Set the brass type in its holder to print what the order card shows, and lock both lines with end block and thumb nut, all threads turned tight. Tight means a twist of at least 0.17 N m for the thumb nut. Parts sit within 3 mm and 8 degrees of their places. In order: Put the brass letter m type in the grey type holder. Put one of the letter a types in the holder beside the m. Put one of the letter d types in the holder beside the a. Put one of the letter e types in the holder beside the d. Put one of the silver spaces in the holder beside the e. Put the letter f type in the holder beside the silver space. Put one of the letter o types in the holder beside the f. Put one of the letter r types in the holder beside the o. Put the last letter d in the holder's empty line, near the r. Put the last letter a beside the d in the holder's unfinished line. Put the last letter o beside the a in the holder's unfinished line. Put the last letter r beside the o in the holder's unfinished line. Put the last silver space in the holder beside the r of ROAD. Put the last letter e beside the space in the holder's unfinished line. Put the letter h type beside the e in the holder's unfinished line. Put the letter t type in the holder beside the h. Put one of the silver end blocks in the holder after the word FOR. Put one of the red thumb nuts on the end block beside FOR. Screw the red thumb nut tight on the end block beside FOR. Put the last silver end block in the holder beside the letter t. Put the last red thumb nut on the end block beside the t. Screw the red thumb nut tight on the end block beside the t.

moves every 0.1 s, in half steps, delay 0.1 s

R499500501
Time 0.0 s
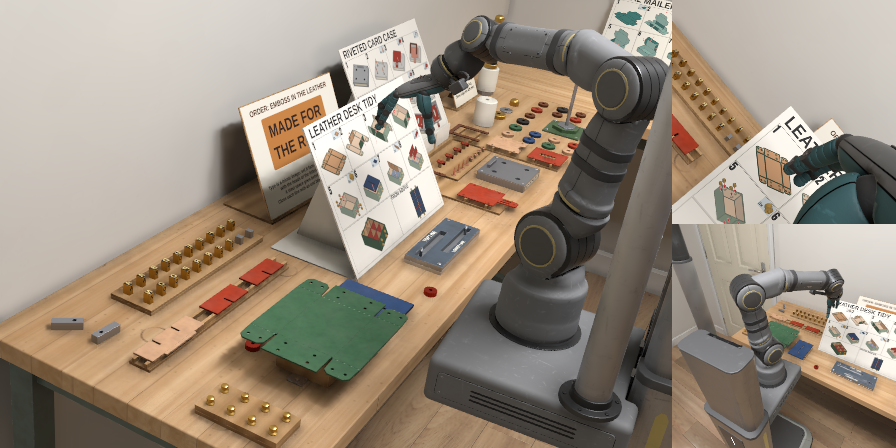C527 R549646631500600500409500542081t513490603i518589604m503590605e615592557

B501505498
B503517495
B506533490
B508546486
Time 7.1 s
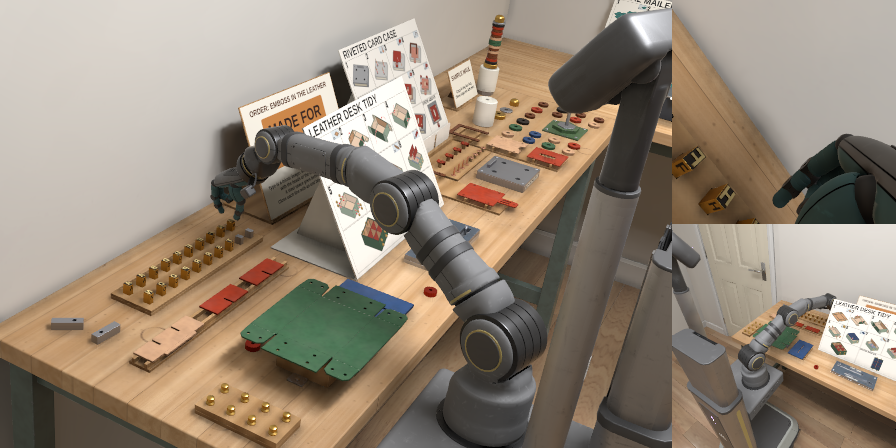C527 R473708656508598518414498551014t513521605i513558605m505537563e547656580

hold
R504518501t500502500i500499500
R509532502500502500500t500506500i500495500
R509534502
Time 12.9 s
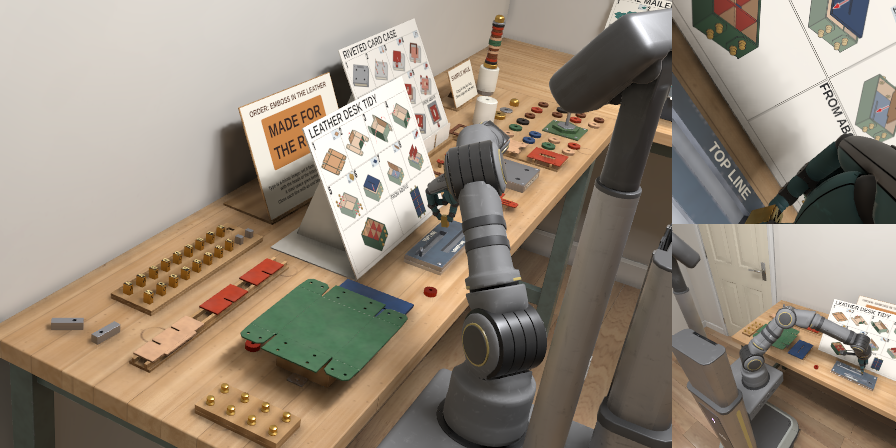C527 R582707674529595515416518551002t513529604i513550605m505537553e573641582

R496520502
R495514503
R495508503
R495504503502500501500
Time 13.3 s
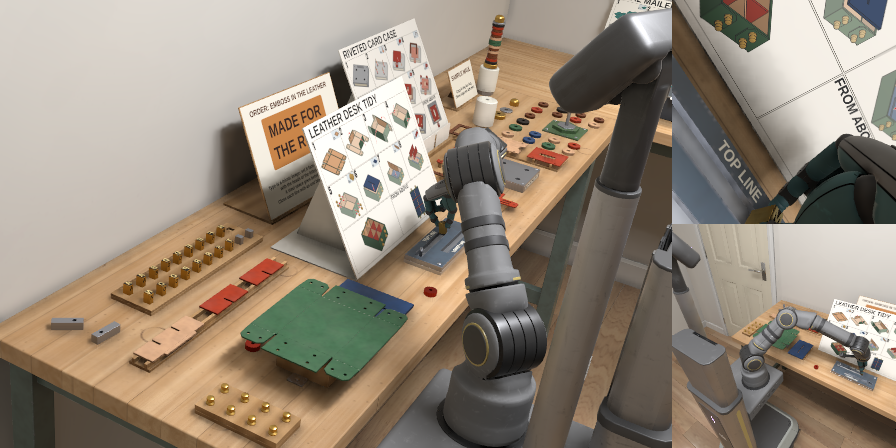C527 R581710674529595515416518550002t513529604i513550605m505537553e572642583

R499504502506500508500
R503506500510500516500
R507506498513500524500
R510508498515500526500
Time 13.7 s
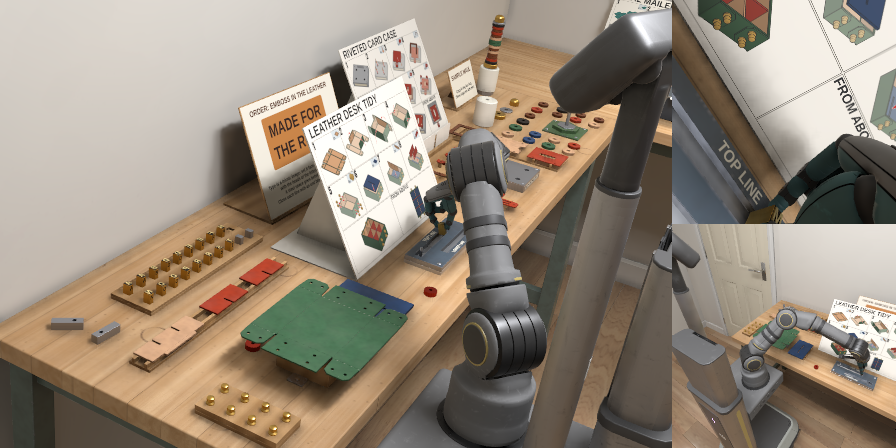C527 R581711675524595518415512551003t513528604i513550605m505537553e573641583

R510506501512500520500
R509504502508500515500
hold
hold
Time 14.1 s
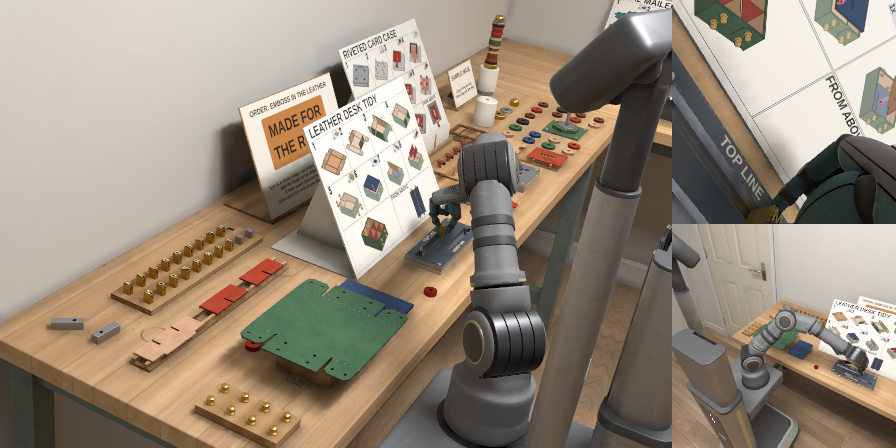C527 R582712675513596524414499551003t513528604i513550605m505537553e578640582

hold
R500500500
hold
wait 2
Rt501508498i501492498m500501500
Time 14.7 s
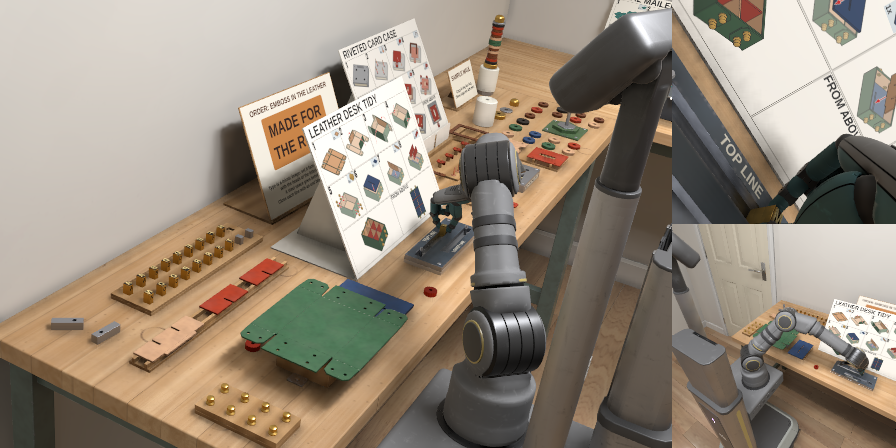C527 R582712675512596525414498551003t513529604i513550605m505537553e578640583

R499498502t500503499i500497499m500501500
Rt500499500i500501500m500499500
Rt500499500m500499500
Rt500498500i500502500
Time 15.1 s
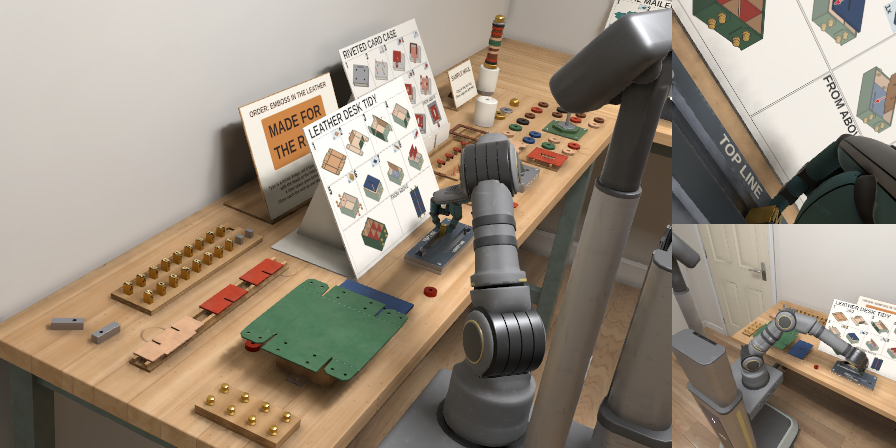C527 R582712675512596525414498551005t513527605i513552606m506537553e578640583

R498498499t500498500i500502500
Rt500494500i500505500m500500501
Ri500505500m500500503
R500490500
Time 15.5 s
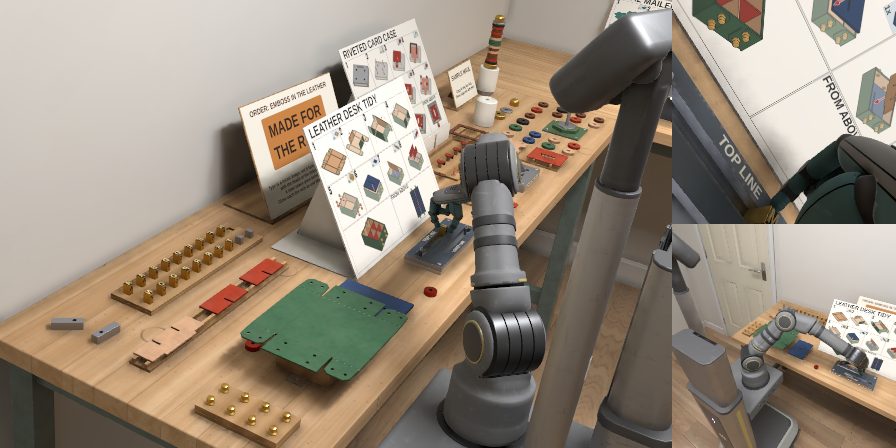C527 R582712675512596525414498551010t513523605i513555606m506537554e578640582

R498480499m500500505
R494464492m500500505
R488452480499500502500m500500505e490480471
R473448454m500500502
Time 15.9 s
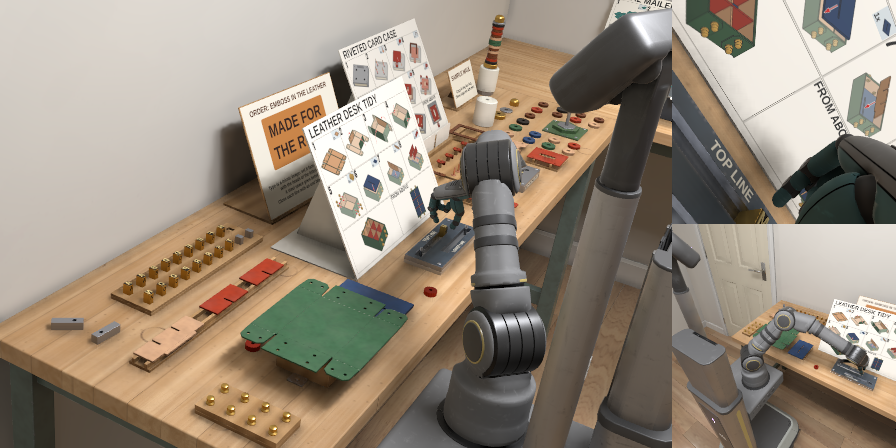C527 R582708674512596525414498551014t512521605i513558606m506536559e578639581

R456450428496500502500m500500502
R439456404496500502500
R431460389495500503500
R424462383495498503500
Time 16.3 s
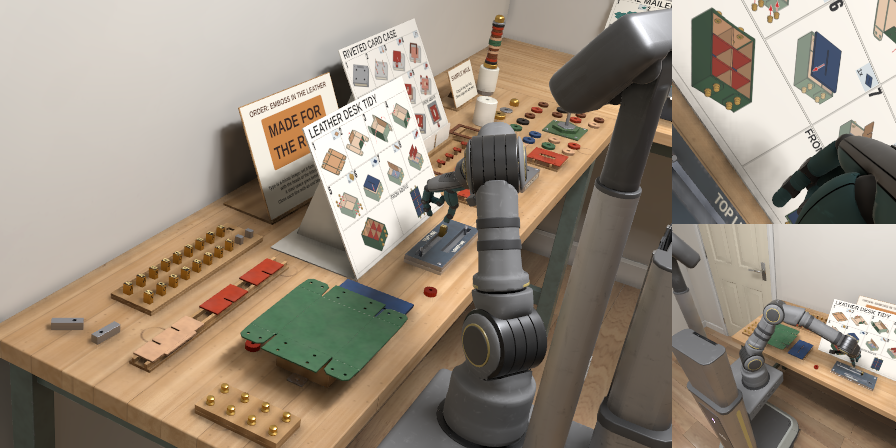C527 R575700663511597523414498551014t512521605i513558606m506536562e577632571

R418466383492498504500
R412468387492498504500
R407472390492500504500
R402474393492500504500
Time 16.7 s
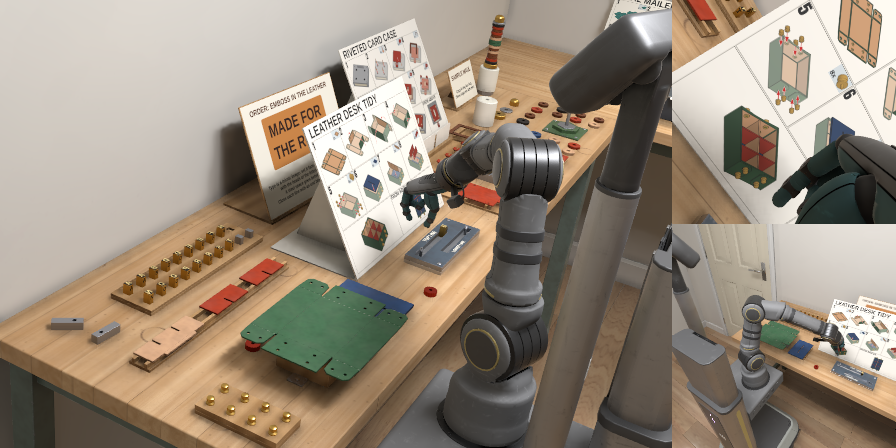C527 R562695644509597520414498551014t512521605i513558606m506536562e584625552

R396478397
R390482404492498504500
R385486410
R380492419492498504500
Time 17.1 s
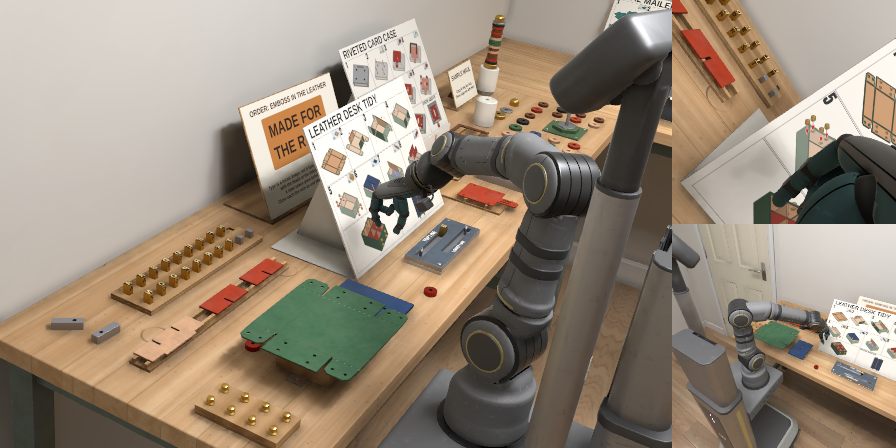C527 R545692628508598517414498551014t512521605i513558606m506536562e594624540

R375498425493500505500
R370502434493500505500
R367506440493500505500
R362510449493500505500
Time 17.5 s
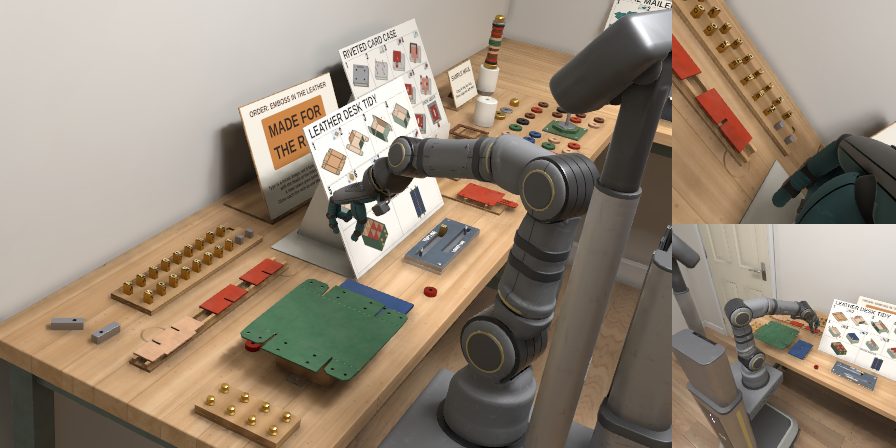C527 R525691616506599514414498551014t512521605i513558606m506536562e593624538

R360516455492500504500
R358518461493500505500
R358520466493500505500
R358522469493500505500
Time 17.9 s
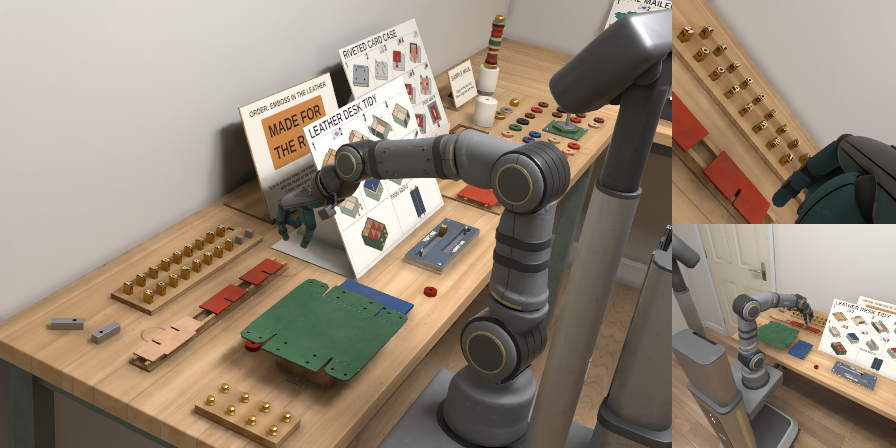C527 R503693608505599510414499551014t512521605i513558606m506536562e584624544

R357524474493502505500
R356526475493502505500
R356526478493500505500
R358528479495500506500
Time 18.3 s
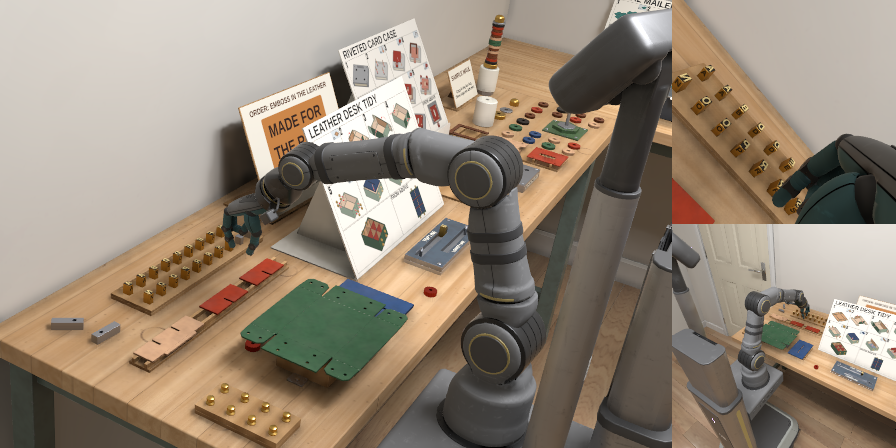C527 R480697604503600506414499552014t512521605i513558606m506536562e570627552

R359528481496500505500
R362526480496502505500
R366524481496500505500
R384524483496500505500
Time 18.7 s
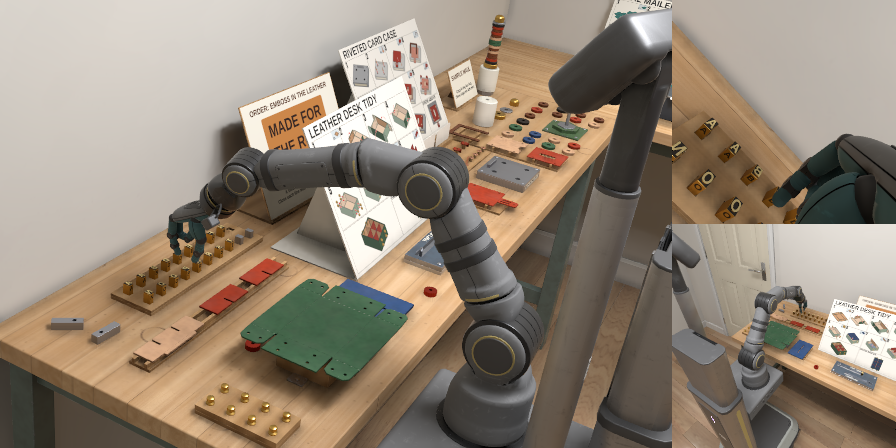C527 R457702600501600503415500552014t512521605i513558606m506536562e553636557

R404526487496500505500
R436530493
R463530497
R484524500
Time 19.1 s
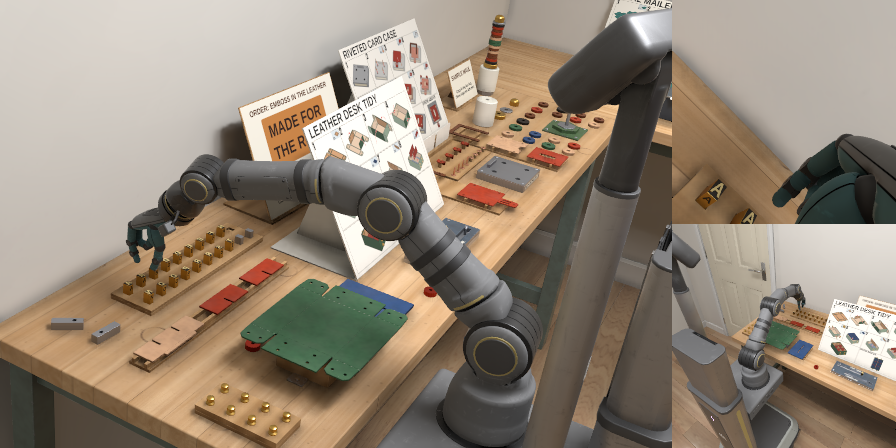C527 R442706597500600500415500552014t512521605i513558606m506536562e540648559

hold
hold
hold
hold
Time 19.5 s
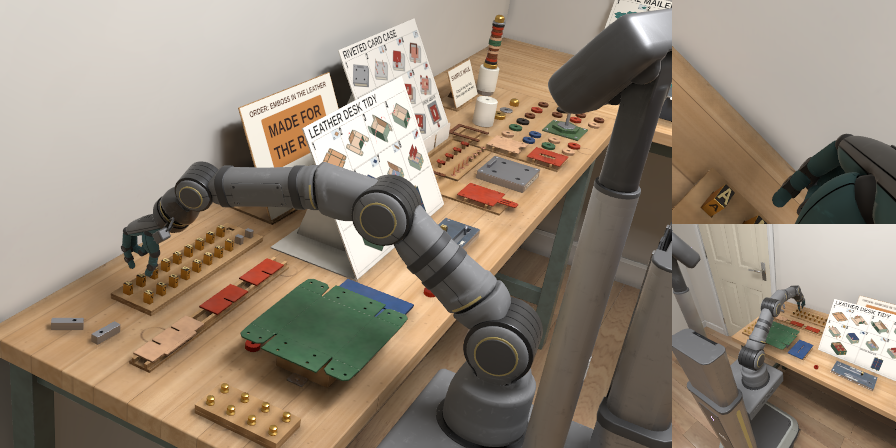C527 R441708597499600500415499552014t512521605i513558606m506536562e538650559

hold
hold
hold
R503498503
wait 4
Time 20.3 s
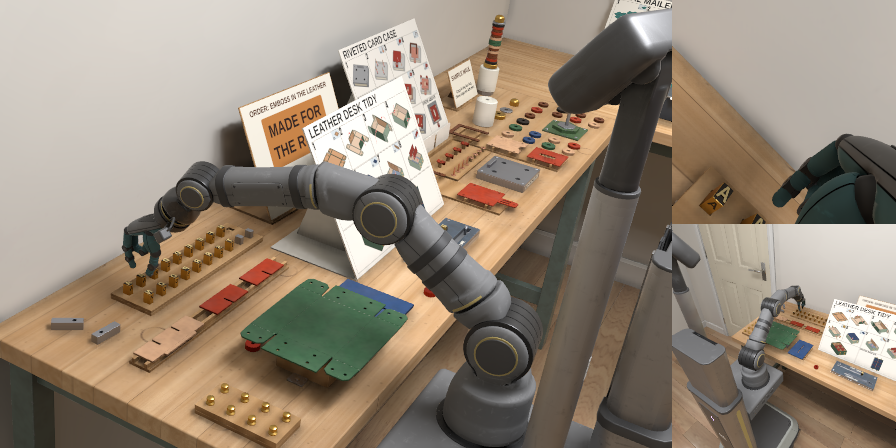C527 R441708597499600501415499552014t512521605i513558606m506536562e538650559

R502516501t500505500i500494500
R502530501
R502532501t500505500i500494500
R500522500t500505500i500494500
Rt500504500i500494500
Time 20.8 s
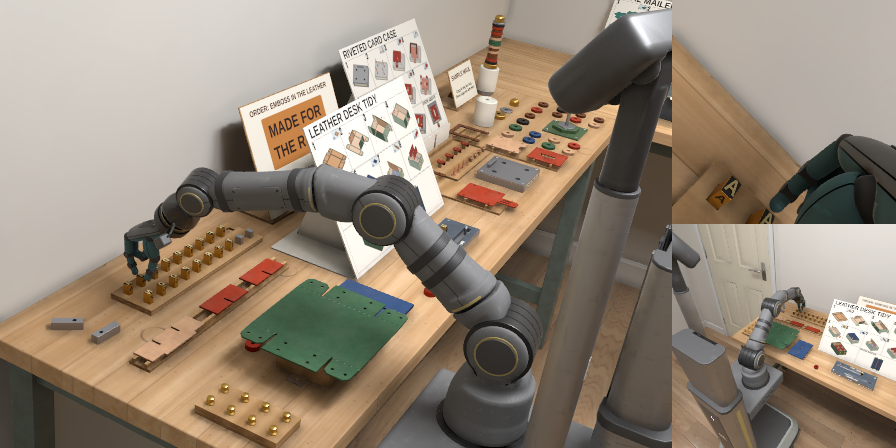C527 R441712598499600501415499552007t513525605i513553606m506536562e538650559

Rt500501500
Rt501504499i501495498
Rt501508497i502491496m500500498
Rt501512496i502489495m500500497
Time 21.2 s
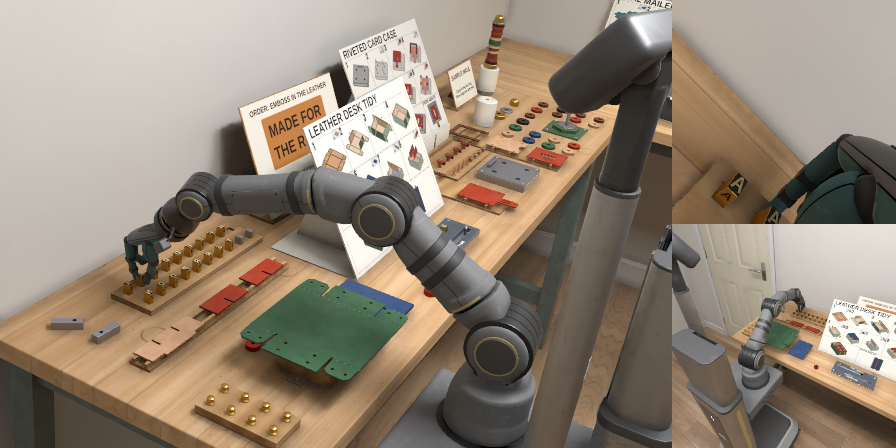C527 R441713597499600501415499552004t513526605i513549606m506536562e538651559

R502496501
R502486501m500500497
R502472501
R504452501m500500497
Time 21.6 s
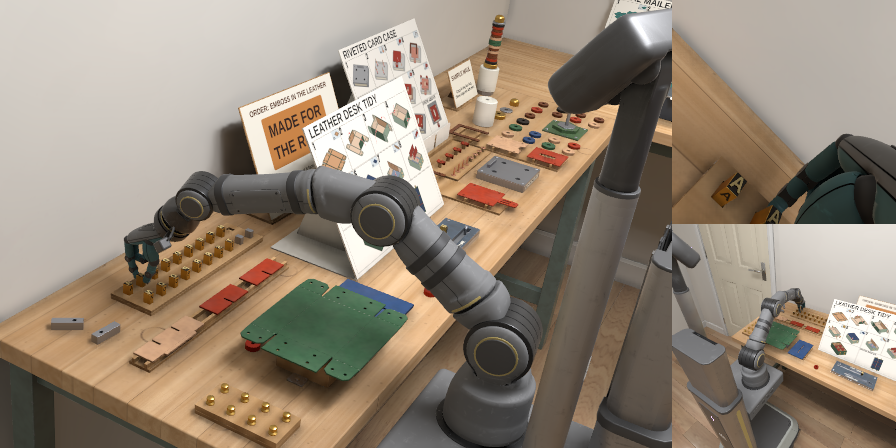C527 R441712597499600501415499552003t513527604i513549605m506537558e538650559

R513436503
R545434509
R581442513501500498500m500500498
R612456519
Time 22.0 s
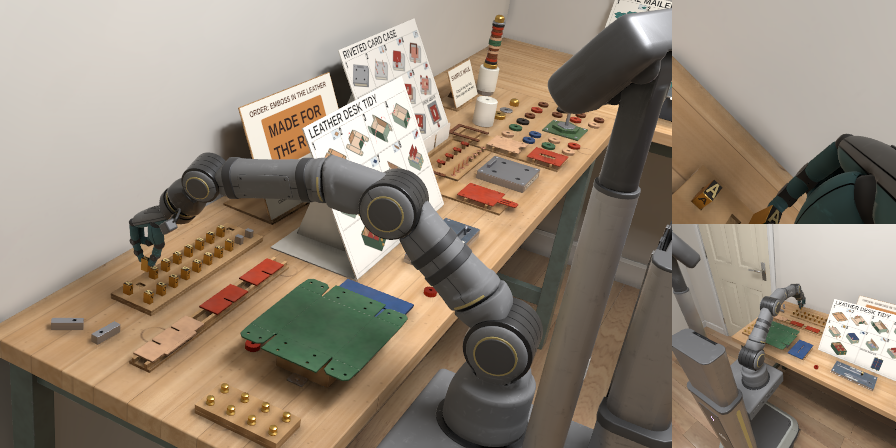C527 R445703598499600501415499552003t513527604i513549605m506537556e540647559

R629462520
R638468523501500498500m500501498
R641470522
R641470522503500497500
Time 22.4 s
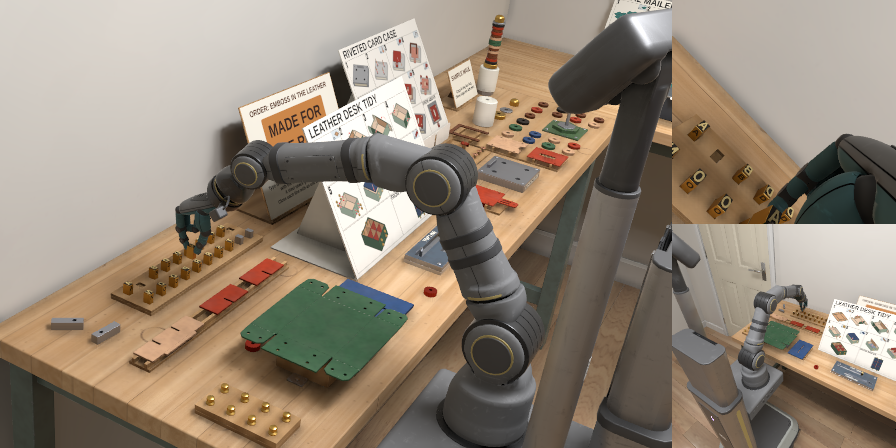C527 R465697601499600502415498552003t513527604i513549605m506537554e556634557

R642472524
R641472525
R641474528
R639476531500500497500
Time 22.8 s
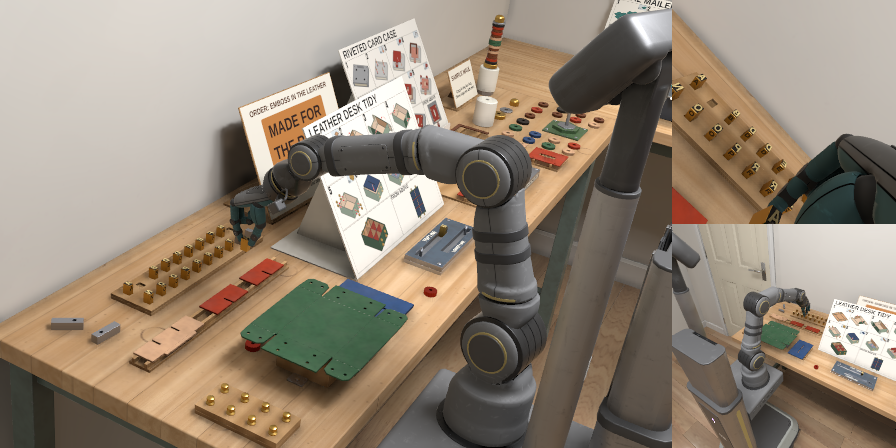C527 R487692605500600503415498552003t513527604i513549605m506538553e572626551

R639478534501500496500
R637480540
R636484544
R635488551501498498500
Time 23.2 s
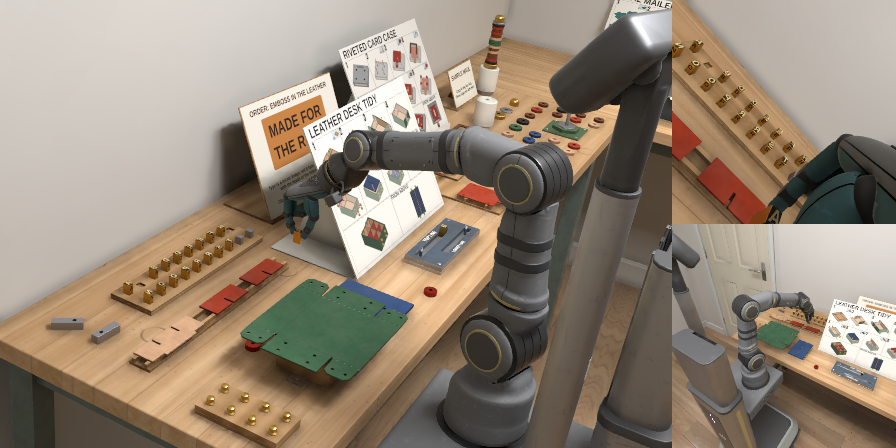C527 R510689610501600504415499552003t513527604i513549605m506538553e584624543

R632492557
R629496564501500498500
R625502572503500497500
R619508579
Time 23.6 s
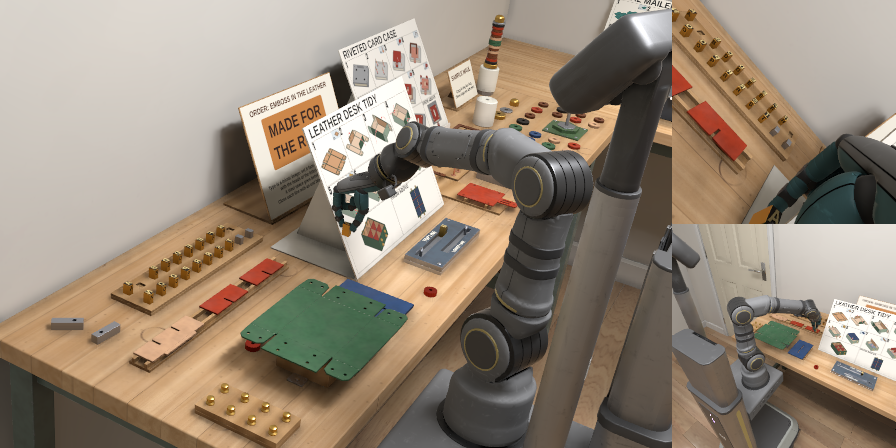C527 R531688620501600505414498552003t513527604i513549605m506538553e590624539

R614512586
R608516592501500498500
R605522596
R601526601503500497500
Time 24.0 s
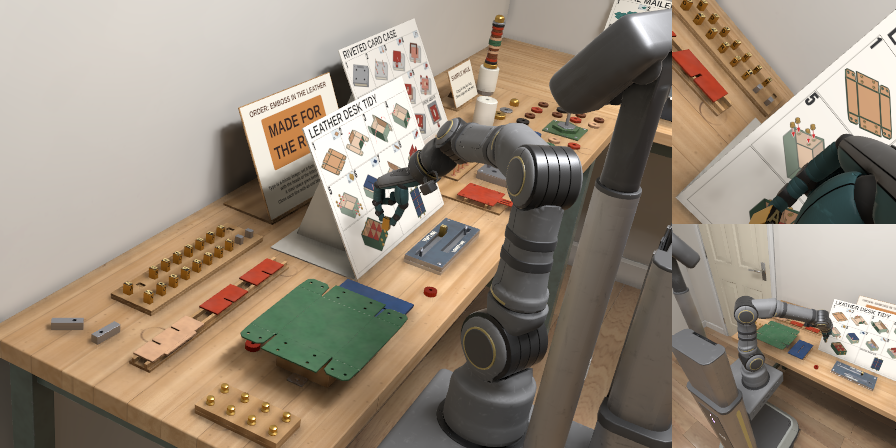C527 R549690633502600505414499551003t513527604i513549605m506538553e588624544

R597530605501500496500
R590532607498500490500
R584534611494500485500
R577536610491500479500t502512497i502490497
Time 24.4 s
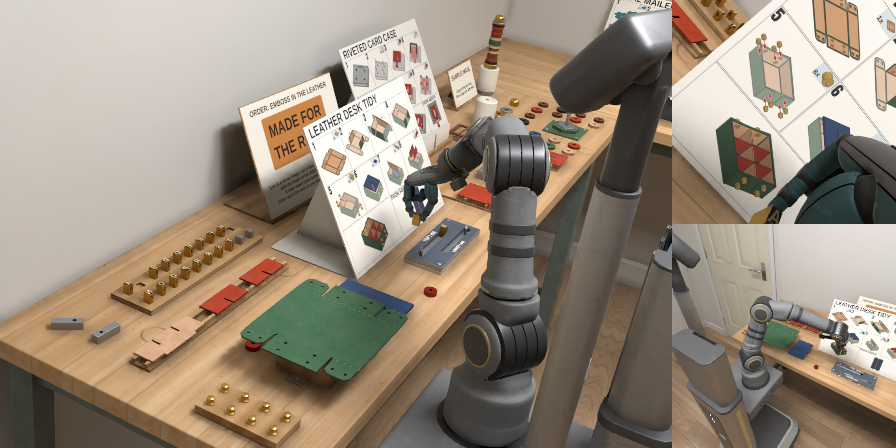C527 R565694650505600505414502551003t513527604i513549605m506538553e582627559

R571538608488500477500
R561536596490500478500
R551536579493502484500
R533534554496502489500
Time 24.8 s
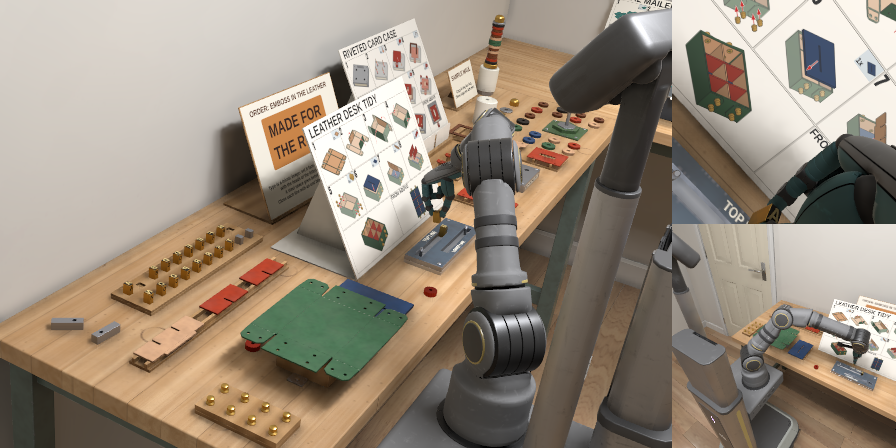C527 R577700667516599498415515550003t513528604i514550606m506538553e578637579

R520530532
R508520515500500497500
R502510507
hold
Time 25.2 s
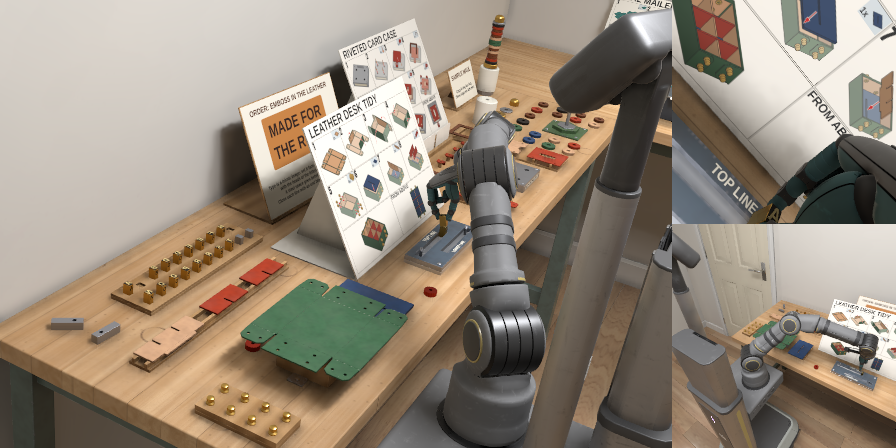C527 R580705672520598497416519551003t513528604i514550606m506538553e579644587

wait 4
R498500499
hold
hold
hold
R500508500
R500518500
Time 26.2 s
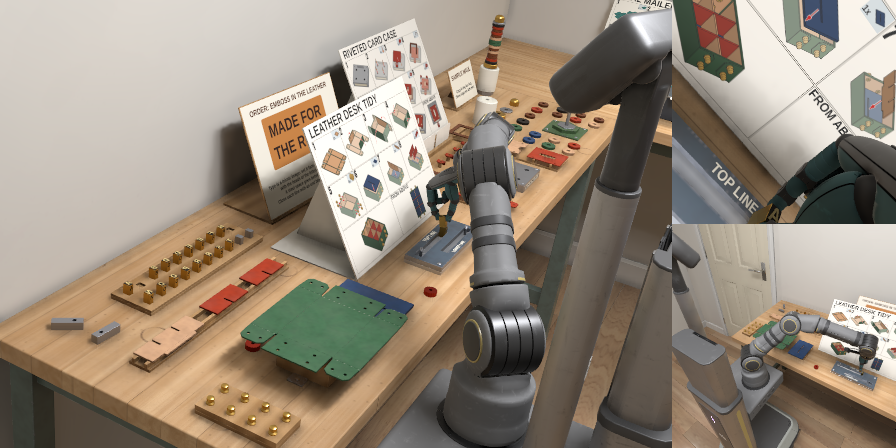C527 R580705672520598497416519551003t513528604i514550606m506538553e579644587

R500526500
R500526500
R497520500
R495514503
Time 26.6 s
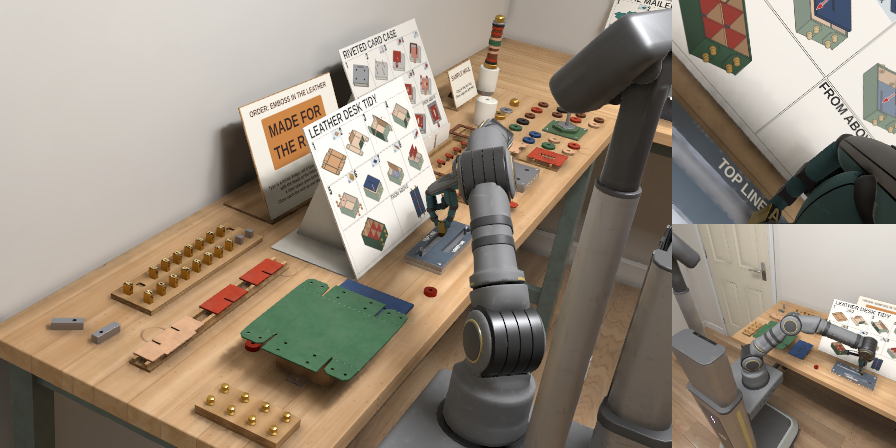C527 R580709672520598497416519551003t513528604i514550606m506538553e579645588

R492508504
R493504505502500501500
R499504502506500508500
R503504500511500517500
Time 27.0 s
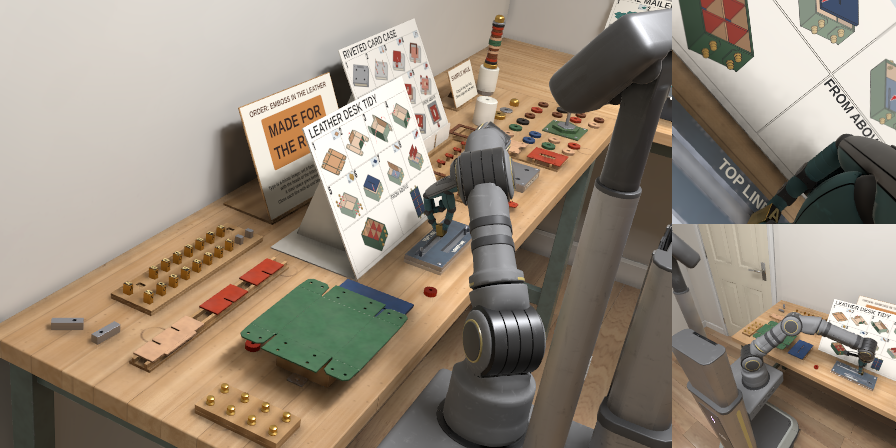C527 R580710673520598497416518551003t513528605i514550606m506538553e578645588

R507508498513500524500
R510508498515500526500
R510508501512500520500
R509504502508500515500
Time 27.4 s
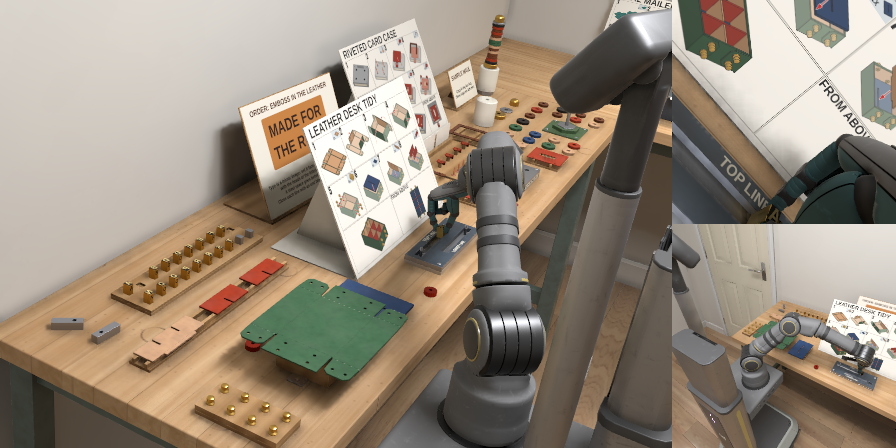C527 R581712673508600505414504551003t513528605i514549606m506538553e581643587

hold
hold
R500500500
hold
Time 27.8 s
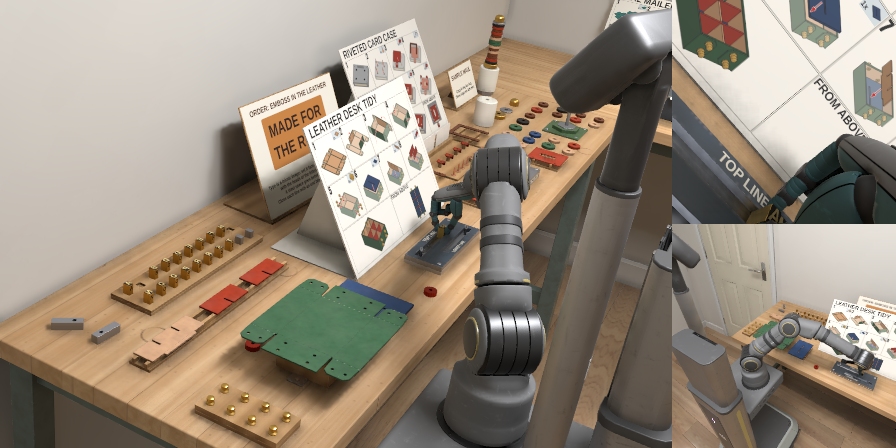C527 R581712673503600507414499551003t513528605i514550606m506538553e584643587

hold
R500498500t501505498i500494498
Rt500499500i500499500
R499496502i500501500
Rt500499500i500502500
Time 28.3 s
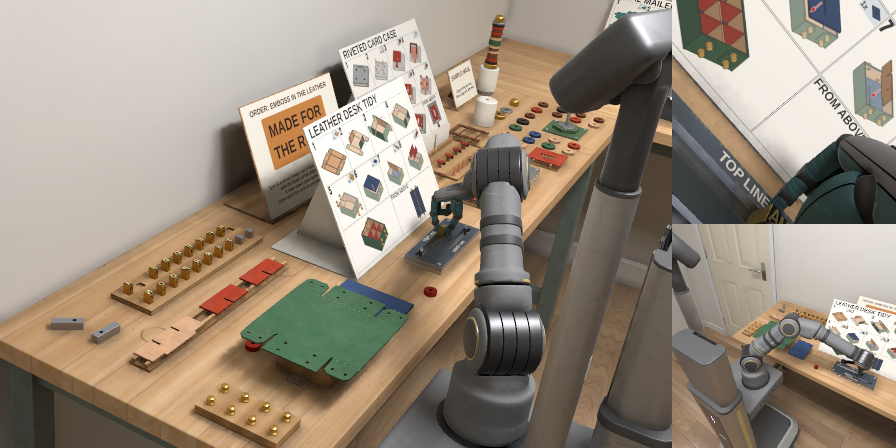C527 R581712673503600507414499551005t513526605i514550606m506538553e584643587

Rt500498500i500502500
Rt500497500i500503500
R498500499t500494500i500507500m500499503
R498498499t500496500m500499506
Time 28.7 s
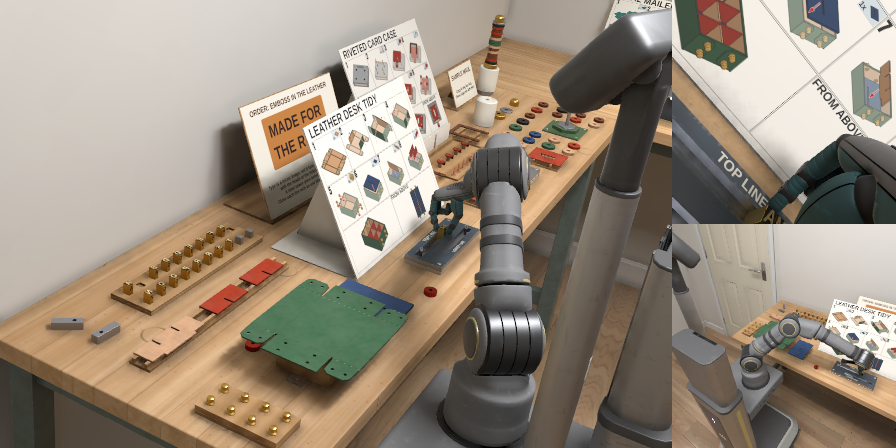C527 R581712673503600507414499551009t513524605i514553606m506538553e584643587

R498492499i499504500m500499506
R498482499m499500505
R494466492m499500504
R484452481m500500502
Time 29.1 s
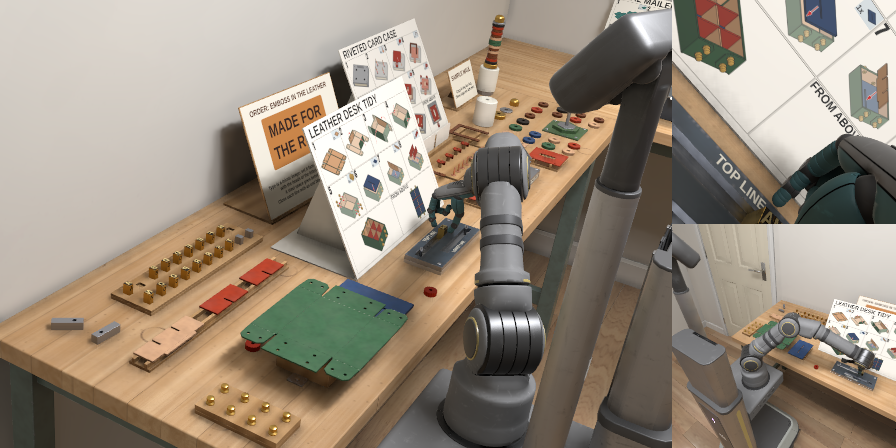C527 R581710673503600507414499551014t513521605i513558606m505536560e584643587

R468450457m500500502
R452454433
R434460410499500502500
R425464397
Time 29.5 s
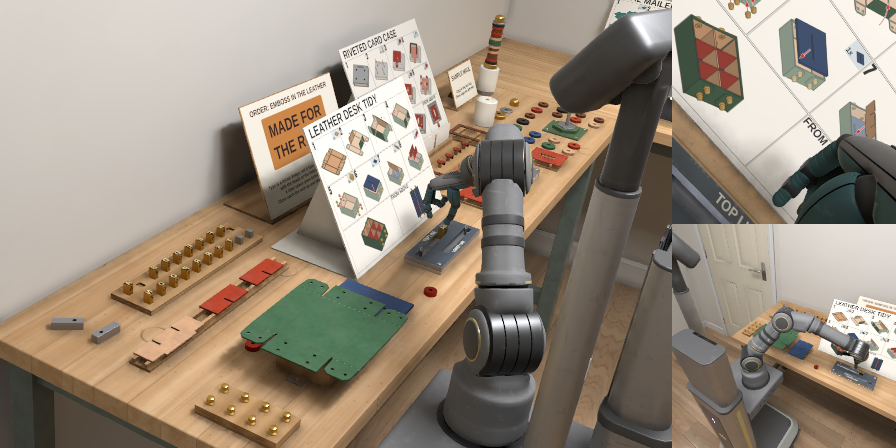C527 R576703666503600507414498552014t513521605i513559606m505536562e582637580

R420466390
R417466388
R416466389
R413468390496500502500
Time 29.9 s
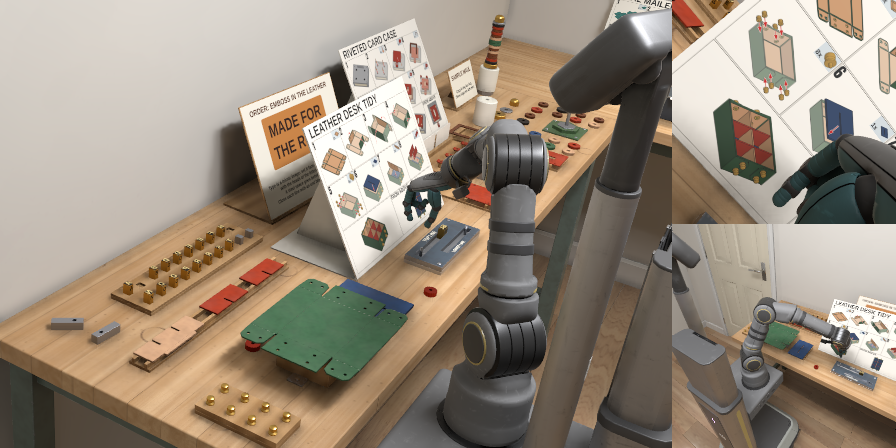C527 R563697649502600507414498552014t513521605i513559606m505536562e582628562

R410470393
R405472396
R398474403497498503500
R392478411
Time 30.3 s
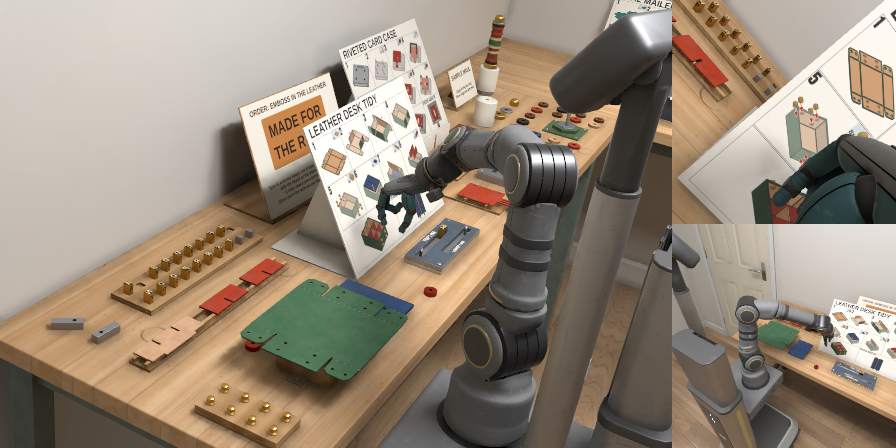C527 R549692631501600506415498552014t513521605i513559606m505536562e587624546

R383486422
R375492431497500500500
R369500447497500500500
R365506459496500502500
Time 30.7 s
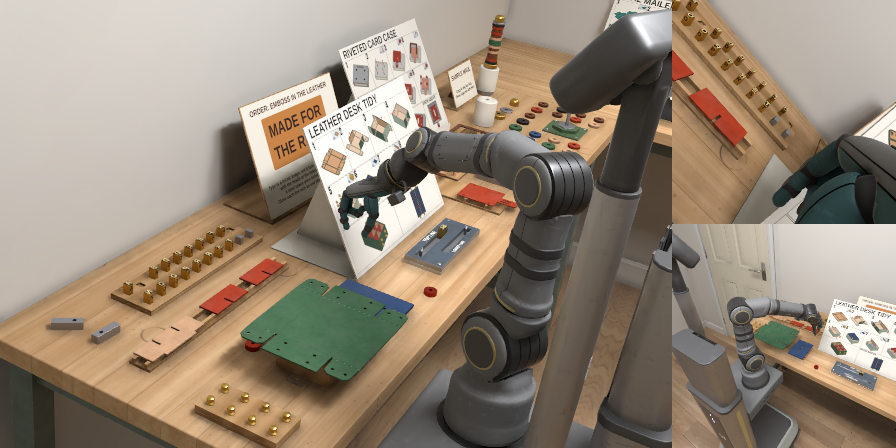C527 R530690619501600505414498551014t513521605i513559606m505536562e590624539

R360514473
R358518482
R357522492497500503500
R357526499
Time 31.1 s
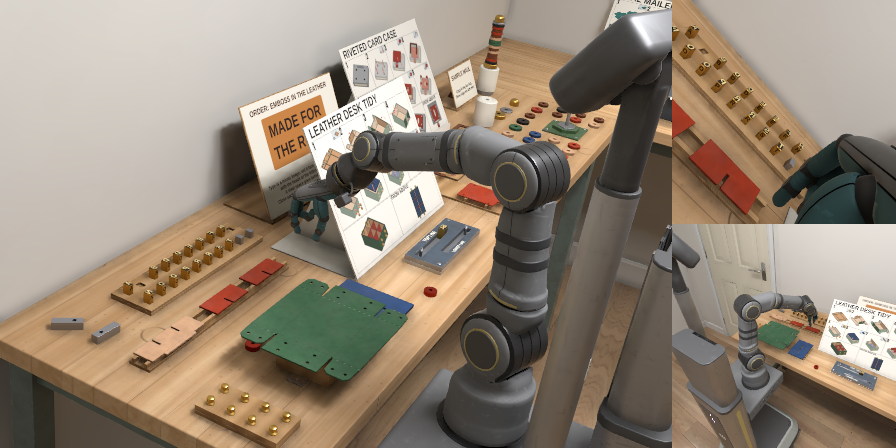C527 R508692614501600504414499552014t513521605i513559606m505536562e584624545

R359528506
R358532510499500502500
R361532516499500502500
R361534519499500502500
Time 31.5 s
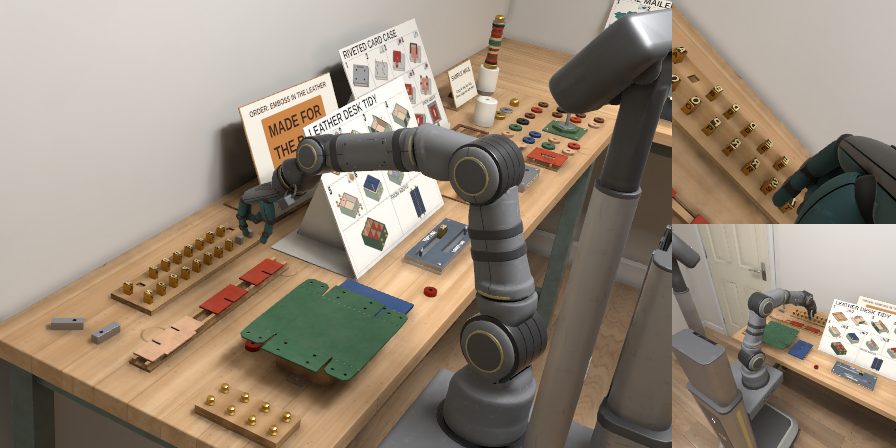C527 R485696615500600502414499552014t513521605i513559606m505536562e570628555

R366534523499500502500
R373534523
R390534522499502502500
R411534519
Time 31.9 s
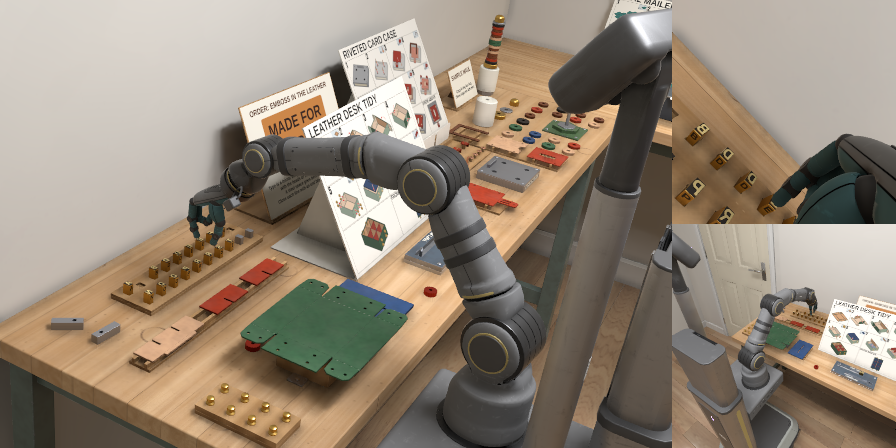C527 R464702617500600501414500552014t513521605i513559606m505536562e554638564

R439534514
R465534510500500503500
R485524506
hold
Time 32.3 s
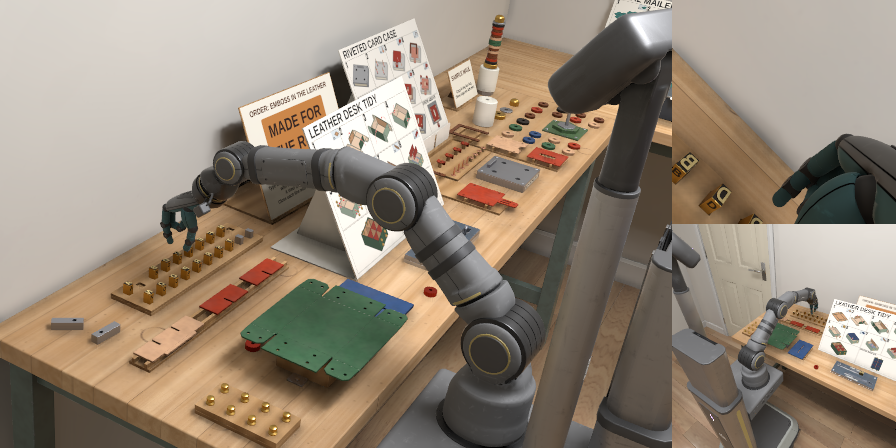C527 R454707619500600500415499552014t513521605i513559606m505536562e544648567

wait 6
R502500501
hold
hold
R503516500t499506500i500493500
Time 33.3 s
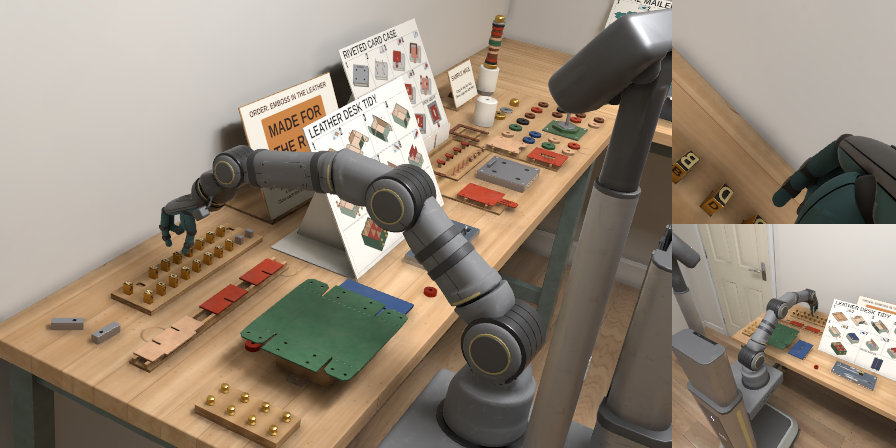C527 R453708620499600501415499552014t513521605i513559606m505536562e544649568

R503530500500498500500
R503532500t500506500i501492500
Rt500505500i501492500
Rt500505500i501492500
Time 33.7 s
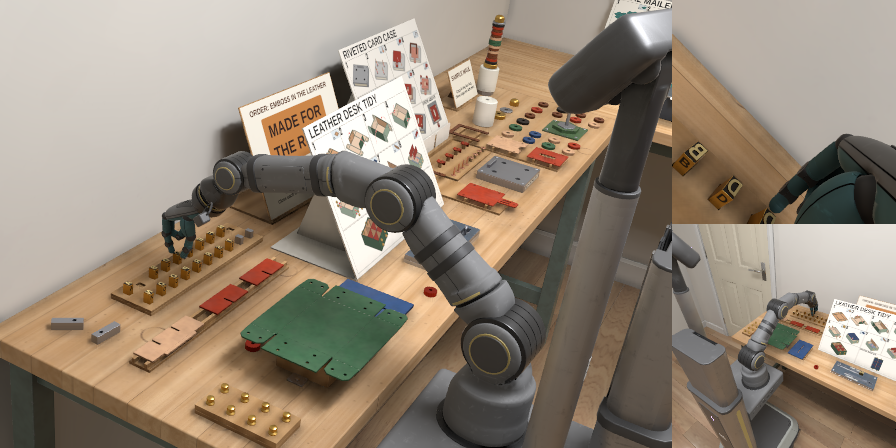C527 R454712620499600501414499552006t512526605i513552606m505536562e543649568

Rt500503499i500495498
Rt501507497i501491496m500500499
Rt501511496i502488495m500500497
Rt501512496
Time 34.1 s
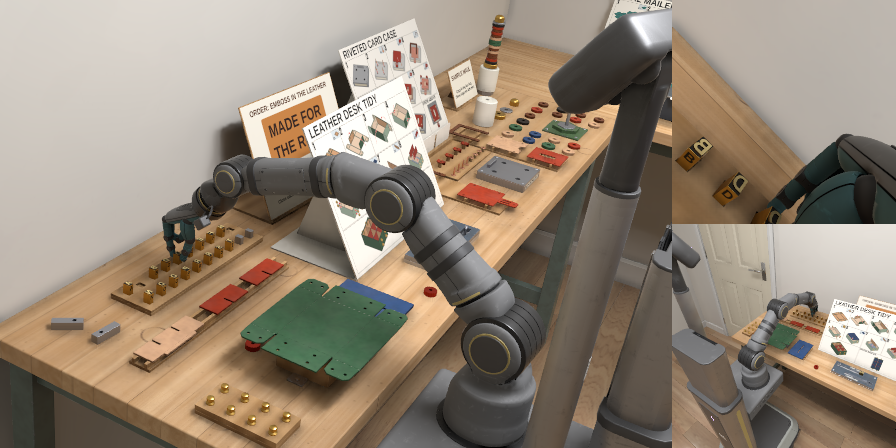C527 R454713620499600501414499551004t512527605i513549606m505536562e543649568

Rm500500497
R500488500m500500497
R502472501
R504450501
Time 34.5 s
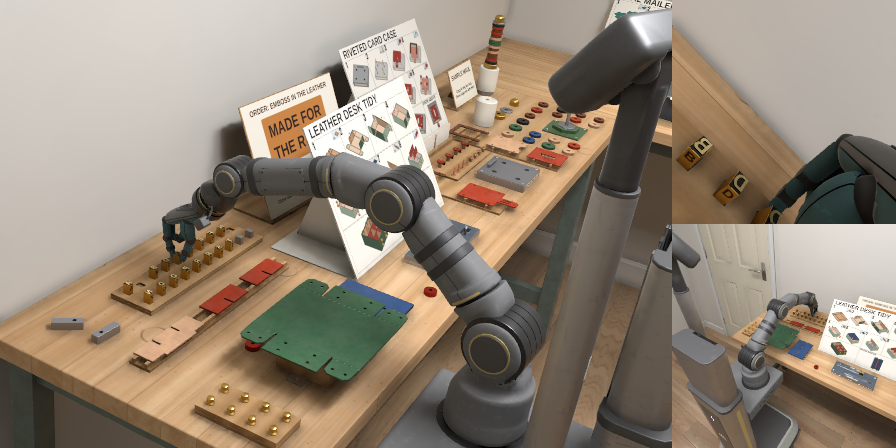C527 R454713620499600501414499551003t512527604i513549606m505537559e543649568

R517434499m500500497
R548432493
R584440487501500498500
R618450484m500500498
